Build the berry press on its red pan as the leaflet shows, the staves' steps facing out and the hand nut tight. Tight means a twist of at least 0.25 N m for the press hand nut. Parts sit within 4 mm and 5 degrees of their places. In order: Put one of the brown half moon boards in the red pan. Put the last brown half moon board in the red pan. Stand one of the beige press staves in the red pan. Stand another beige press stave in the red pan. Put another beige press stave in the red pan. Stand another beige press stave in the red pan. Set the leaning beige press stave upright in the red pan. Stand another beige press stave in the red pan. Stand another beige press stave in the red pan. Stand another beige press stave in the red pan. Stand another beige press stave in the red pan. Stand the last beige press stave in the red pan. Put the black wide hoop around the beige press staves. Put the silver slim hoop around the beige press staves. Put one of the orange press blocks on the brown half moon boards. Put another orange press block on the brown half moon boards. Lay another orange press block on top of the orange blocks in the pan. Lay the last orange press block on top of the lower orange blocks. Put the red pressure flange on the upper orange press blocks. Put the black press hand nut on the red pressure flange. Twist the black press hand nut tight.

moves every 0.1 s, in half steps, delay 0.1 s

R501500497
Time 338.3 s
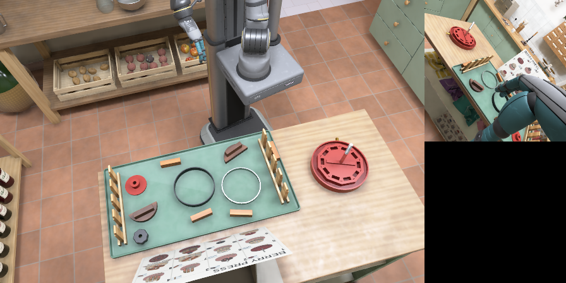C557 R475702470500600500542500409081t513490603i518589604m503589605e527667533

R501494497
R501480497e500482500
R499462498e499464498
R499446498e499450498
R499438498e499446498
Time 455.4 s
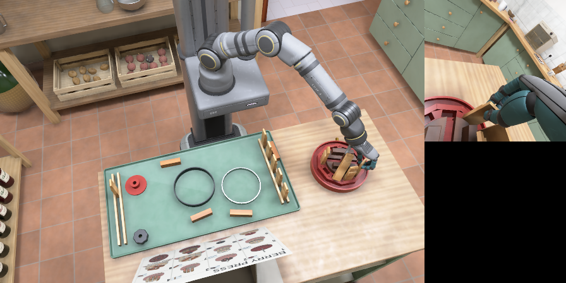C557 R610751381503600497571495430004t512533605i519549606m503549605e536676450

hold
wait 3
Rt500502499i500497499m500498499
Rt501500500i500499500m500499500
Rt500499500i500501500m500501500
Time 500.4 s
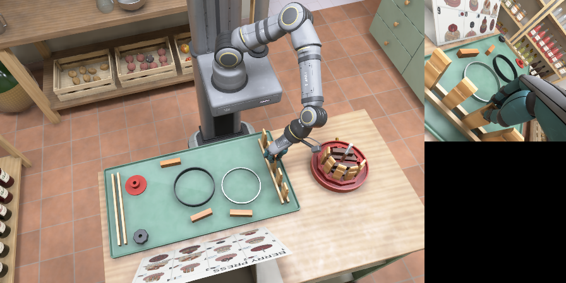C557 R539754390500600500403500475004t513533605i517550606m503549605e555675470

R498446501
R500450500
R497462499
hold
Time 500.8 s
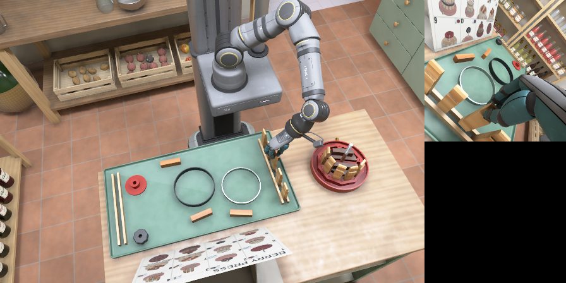C557 R539746390500600500403500475004t513533605i517550606m503549605e553672472

hold
R499496498
hold
hold
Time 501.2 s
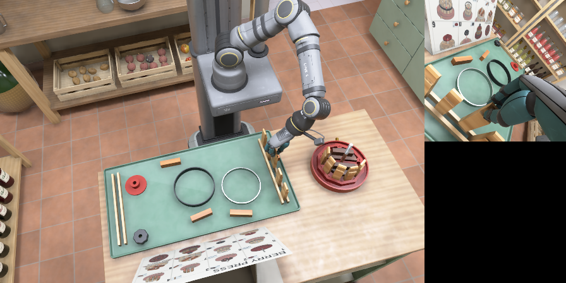C557 R539744390500600500403500475004t513533605i517550606m503549605e552671472

R511488506500496500500
R525478516500488500500
R555472532500476500500
R581474548501466502500
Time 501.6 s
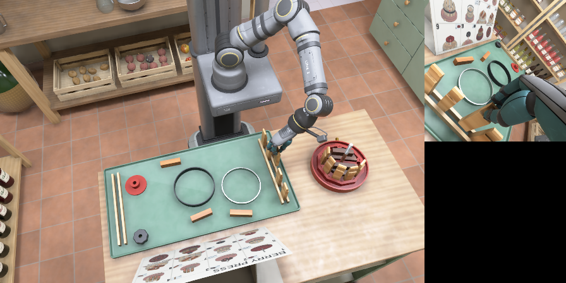C557 R542742391500600500404500472004t513533605i517550606m503549605e552670474

R602480559501458502500
R613484566499454503500
R617488566499450503500
R621488563499450503500
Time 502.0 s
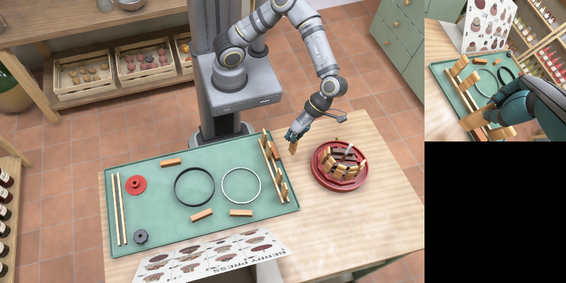C557 R558738401499600499413498450004t513533605i517550606m503549605e550667483

R623490558501450502500
R624490551500450500500
R625490540500450500500e513518523
R627488529498450501500e520524512
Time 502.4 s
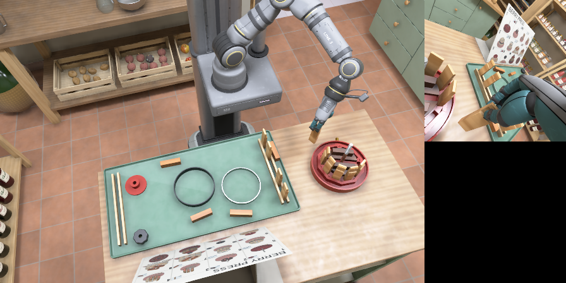C557 R579737410498600498431497428004t513533605i517550606m503549605e549668490

R631490506498450501500
R628494483498454501500
R607510466500464500500
R579530459499474498500
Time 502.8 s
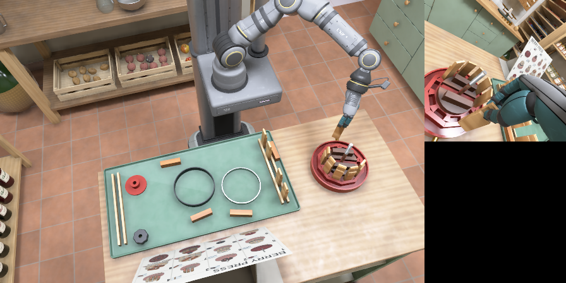C557 R600735411497600497453496412004t513533605i517550606m503549605e553672490

R545542466499484498500
R519546478
R504532488
R498518494
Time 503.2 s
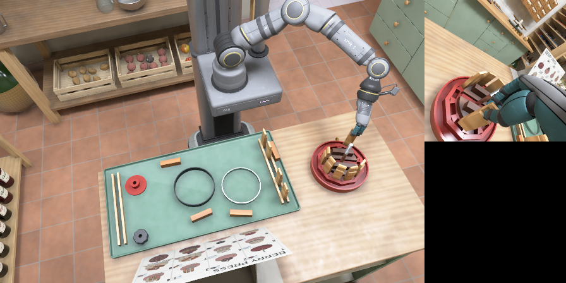C557 R608742407497600496462495408004t513533605i517550606m503549605e559679484

hold
hold
hold
R496500495502502499500
R493502492
